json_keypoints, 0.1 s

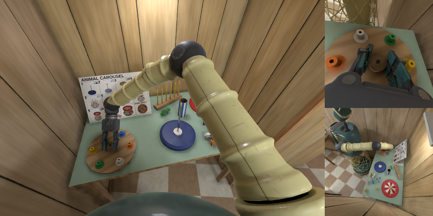R 493 306 42, -71 1 -71, 1 100 0, 41. Base. Head 3 43. Camera 133 4 675, 73 3 -68, 5 -100 0
{"arm": {"points": [577.6, 305.5, 127.4, 492.6, 275.8, 42.4, 493.3, 336.9, 42.3]}, "base": [0.0, 0.0, 0.000], "head": [0.047, 0.749]}

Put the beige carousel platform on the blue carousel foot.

{"arm": {"points": [577.7, 305.5, 151.3, 492.8, 280.7, 66.2, 493.4, 332.0, 66.1]}, "base": [0.2, 0.0, 0.000], "head": [0.048, 0.750]}
